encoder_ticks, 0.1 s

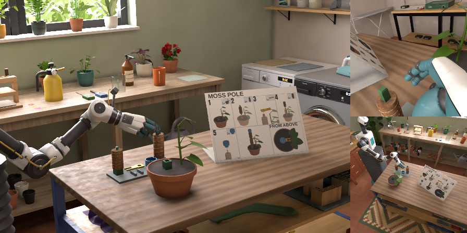R joints 38 -6 83 -41 -66 89, 666 -274 1022, 74 8 -66, 23 -96 14, 63, tips 15 8 124, 24 86 126, 6 86 125, -10 40 66, -21 39 60. Torso joints 328. Base. Camera -529 -1811 1636, 63 73 -28, 75 -66 -2
2483,1982,2997,1585,1300,3061,63,15,8,124,24,86,126,6,86,125,-10,40,66,-21,39,60,328,0,0,2048

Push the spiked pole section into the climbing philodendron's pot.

2494,1978,2974,1590,1236,3114,64,15,7,124,24,86,126,6,86,125,-10,40,67,-21,39,60,328,0,0,2048
